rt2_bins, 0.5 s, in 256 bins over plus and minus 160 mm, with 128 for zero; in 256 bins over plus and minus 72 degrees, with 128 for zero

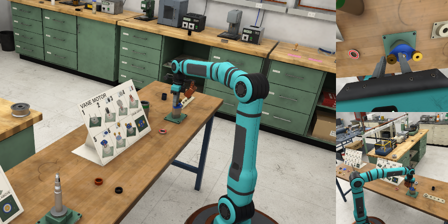R 469 -468 114, 0 1 -100, -16 -99 -1, 35. Camera 267 1308 924, 12 -89 -44, -98 -18 11

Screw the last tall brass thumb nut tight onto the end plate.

0 128 127 128 128 128 231 175
